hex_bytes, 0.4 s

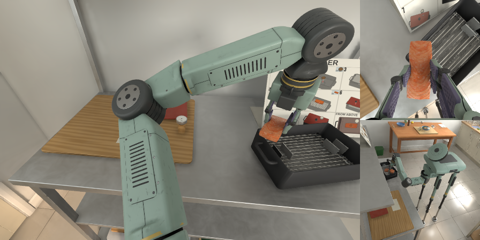R 286 290 366, 19 95 23, 78 0 -63, 40. Base. Head 6 38. Camera 457, 0 62 79, 100 0 0

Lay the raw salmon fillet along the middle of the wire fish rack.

9249DA8636D87FEB80AF7800800800800800
